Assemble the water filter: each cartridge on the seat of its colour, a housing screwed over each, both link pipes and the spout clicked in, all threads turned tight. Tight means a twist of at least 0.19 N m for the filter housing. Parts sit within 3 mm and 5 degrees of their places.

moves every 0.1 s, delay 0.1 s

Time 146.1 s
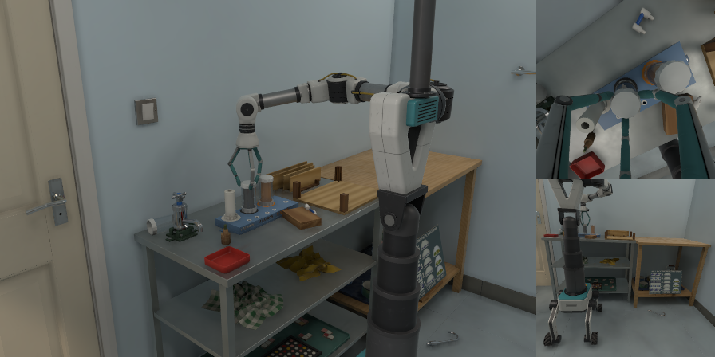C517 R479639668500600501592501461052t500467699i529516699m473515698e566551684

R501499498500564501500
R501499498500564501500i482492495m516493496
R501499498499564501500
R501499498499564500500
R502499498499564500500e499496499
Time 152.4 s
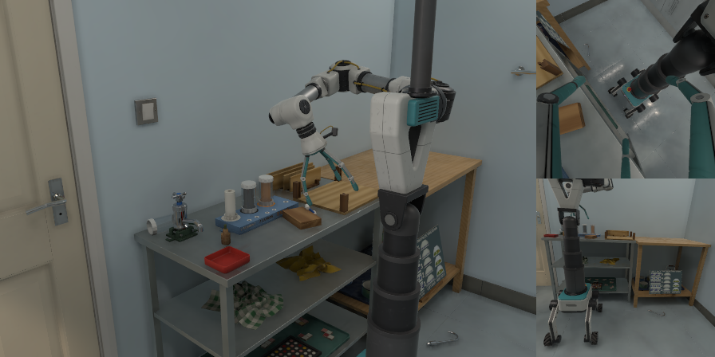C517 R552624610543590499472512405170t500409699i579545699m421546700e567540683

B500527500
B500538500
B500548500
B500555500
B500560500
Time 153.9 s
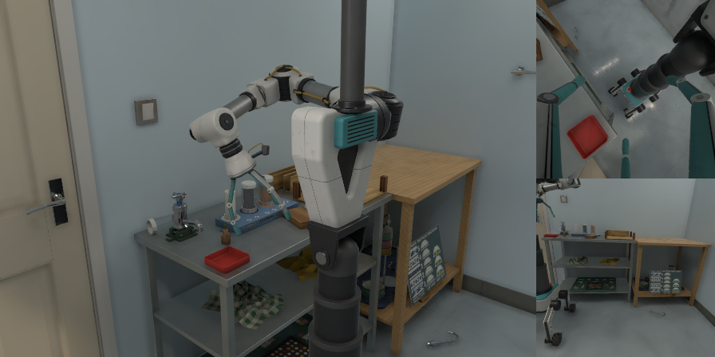C517 R496624550543590499472513405170t500409699i579545699m421546700e511540624

B500510500
hold
hold
hold
hold
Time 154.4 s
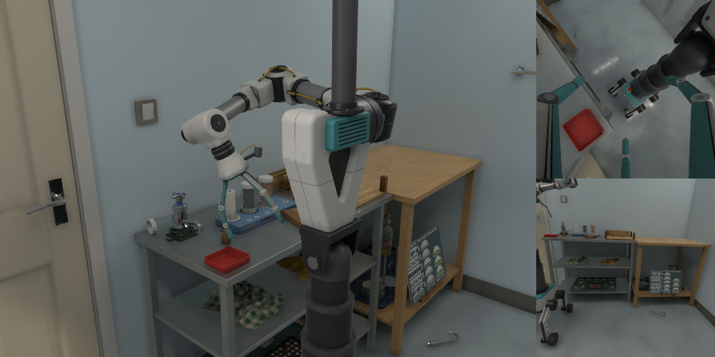C517 R494624549543590499472512405170t500409699i579545699m421546700e510540623

hold
hold
hold
hold
hold
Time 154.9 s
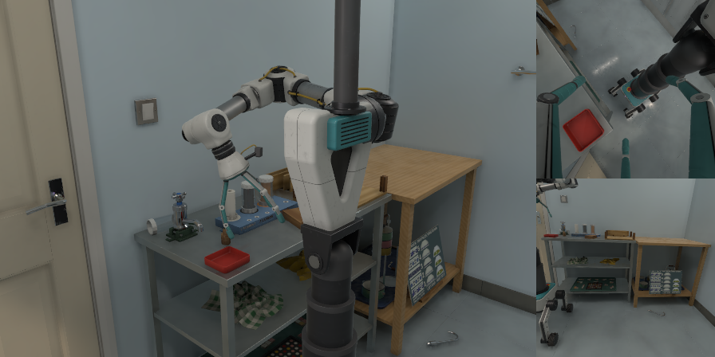C517 R494624548543590499472512405170t500409699i579545699m421546700e509540622

Rt500504500i496498500m504498500
Rt500514502i493496500m506496500
Rt500528505m506496500
Rt500528504m504498500
Rt500528502
Rt500528500
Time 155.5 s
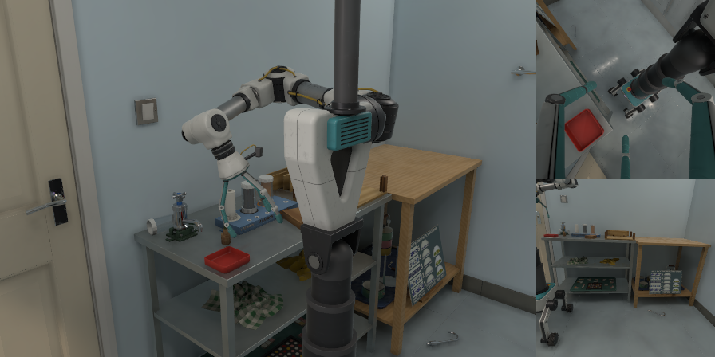C517 R494624548543590499472512405139t500439704i572541699m428542700e509540622

Rt500528498
Rt500527497
Rt500527495
Rt500526493
Rt500526491
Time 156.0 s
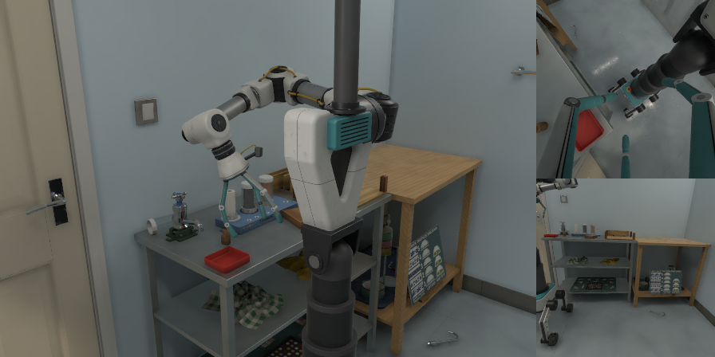C517 R494624548543590499472512405109t500484700i572541699m428542700e509540622

Rt500525490
Rt500524488
Rt500523487
R497499501t500522485
R493499506500499501500t500520484
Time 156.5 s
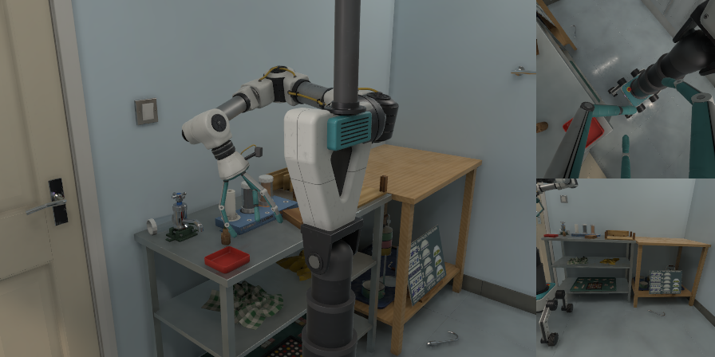C517 R494624548543590499472512405114t500524682i572541699m428542700e509540622

R484498516500497502500t500519483
R473497527499495504500t500517482
R464496537499492505500t500513486
R458496543499490507500
R455496547499488508500t500503497
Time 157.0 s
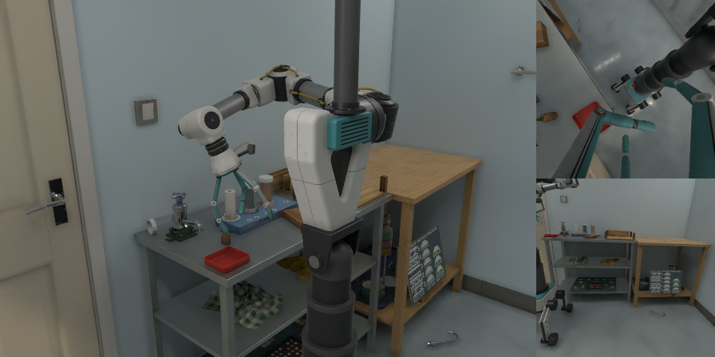C517 R484624558539592500478510403132t500551656i572541699m428542700e512539624

R454496548500486509500
R454496549500485509500
R454496548501484510500
R454496548501483511500
R454495548501482511500
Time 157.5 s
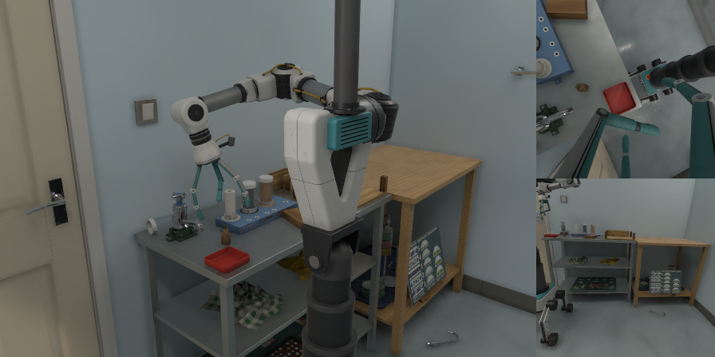C517 R464623579527596506497507400133t500553654i572541699m428542700e515538626

R454495548502481511500
R454496548503481510500
R454496548504481510500
R454496547504481510500
R454497547504481510500
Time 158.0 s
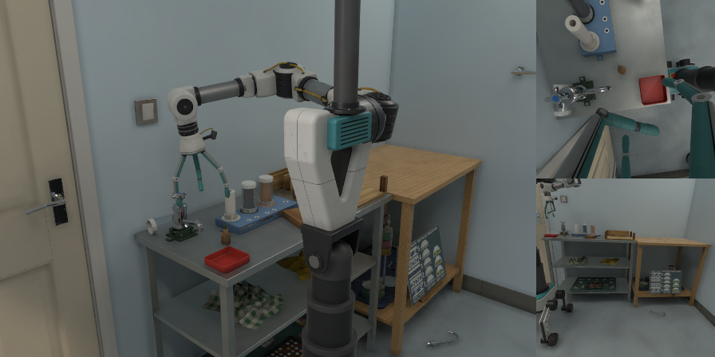C517 R443622600510599513522510403133t500553654i572541699m428542700e516538627

R454497548505482510500
R454498548505482509500e494504497
R454498548506483508500e492504495
R454499548506484507500e489507493
R454500548506486507500e485511491
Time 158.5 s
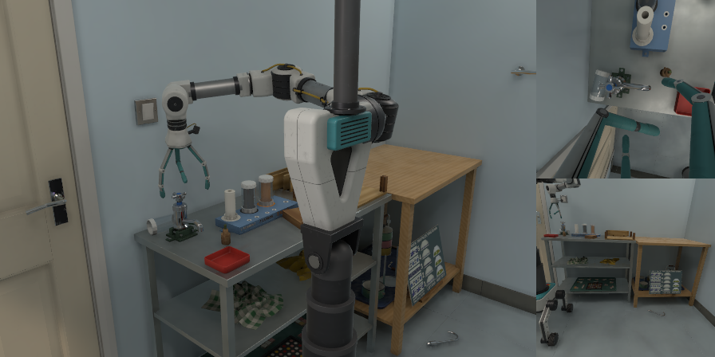C517 R423621620494598519544520412133t500553654i572541699m428542700e513540625

R455501546505488506500e482513488
R458503544505490506500
R465504536504492505500
R475507525504494503500
R485505515
